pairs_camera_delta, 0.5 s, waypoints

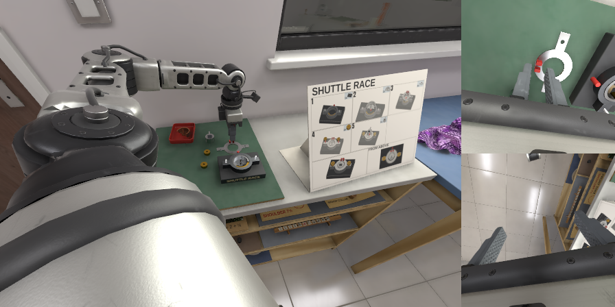R 299 73 38, 0 71 70, -57 -58 58, 110. L 4 -69 640, 0 71 70, 17 69 -70, 22. Base. Head 55 45. Camera 450, 0 -71 -70

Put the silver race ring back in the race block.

L: position x=+0 y=+17 z=+16 | base forward=+0 left=+0 turn_left=+0.0
